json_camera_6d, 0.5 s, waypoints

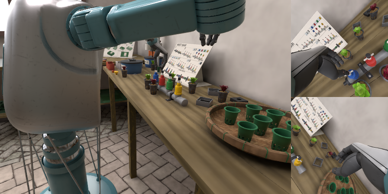R 236 -211 661, 0 94 34, 81 -20 55, 26, tips 15 26 125, 23 67 125, 7 67 125. L 84 -190 1047, -13 95 29, -92 -1 -39, 18, tips 14 -30 124, 24 -63 126, 6 -63 125. Base. Camera 1078, 1 -94 -34
{"right": {"position": [0.236, -0.211, 0.661], "rotation": [-0.589, -0.279, 0.758, 0.808, -0.199, 0.554], "gripper": 0.026, "thumb": [0.015, 0.026, 0.125], "index": [0.023, 0.067, 0.125], "middle": [0.007, 0.067, 0.125]}, "left": {"position": [0.084, -0.190, 1.047], "rotation": [0.364, 0.316, -0.876, -0.922, -0.014, -0.387], "gripper": 0.018, "thumb": [0.014, -0.030, 0.124], "index": [0.024, -0.063, 0.126], "middle": [0.006, -0.063, 0.125]}, "base": [0.000, 0.000, 0.000]}

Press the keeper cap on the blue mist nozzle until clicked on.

{"right": {"position": [0.238, -0.212, 0.662], "rotation": [-0.589, -0.279, 0.759, 0.808, -0.198, 0.555], "gripper": 0.026, "thumb": [0.015, 0.026, 0.125], "index": [0.023, 0.067, 0.125], "middle": [0.007, 0.067, 0.125]}, "left": {"position": [0.079, -0.190, 1.033], "rotation": [0.365, 0.326, -0.872, -0.930, 0.074, -0.361], "gripper": 0.034, "thumb": [0.017, -0.020, 0.124], "index": [0.024, -0.069, 0.126], "middle": [0.006, -0.069, 0.125]}, "base": [0.000, 0.000, 0.000]}
